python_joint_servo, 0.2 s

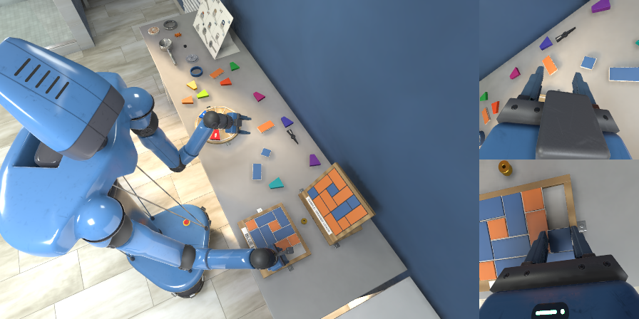R joints 3 23 94 15 -90 153, 656 -185 873, 45 24 -86, 47 -88 0, 46. L joints 26 4 142 0 -94 -40, 482 408 1013, 71 34 -62, -3 -86 -50, 59. Torso joints 607. Base. Camera 514 -481 2178, -4 51 -86, 100 5 -2
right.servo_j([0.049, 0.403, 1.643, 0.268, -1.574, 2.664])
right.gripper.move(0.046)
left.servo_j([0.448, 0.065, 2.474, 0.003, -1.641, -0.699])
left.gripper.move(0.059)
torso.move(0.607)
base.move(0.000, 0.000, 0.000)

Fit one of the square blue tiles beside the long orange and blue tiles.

right.servo_j([0.048, 0.397, 1.637, 0.267, -1.562, 2.662])
right.gripper.move(0.035)
